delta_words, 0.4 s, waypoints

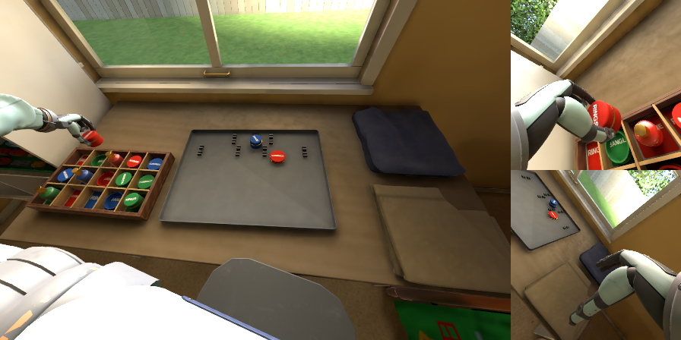R 414 205 10, 0 100 -1, -7 1 100, 81, tips 13 -10 103, 18 89 104, 3 90 105. L -598 408 433, 1 100 0, 15 0 -99, 30, tips 13 -8 104, 12 -64 105, 5 -38 53. Camera 548, -5 83 55, 100 6 0

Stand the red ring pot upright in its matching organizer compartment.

R down 1 tipaway 0 L left 110 down 25 near 11 ccw 19 close 15t500488499i501512498m500500500
